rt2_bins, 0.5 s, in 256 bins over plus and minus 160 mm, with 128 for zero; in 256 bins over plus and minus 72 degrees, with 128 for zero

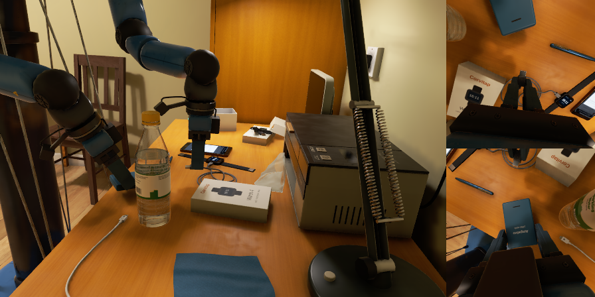R 341 -135 47, 31 38 -87, 78 -63 0, 61. L 468 -19 57, -3 -1 -100, -40 92 0, 15. Base. Camera 745 -676 351, -29 89 -34, 95 32 4

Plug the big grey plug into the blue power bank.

0 132 153 128 131 126 99 115 112 115 118 128 128 142 255 128 128 128
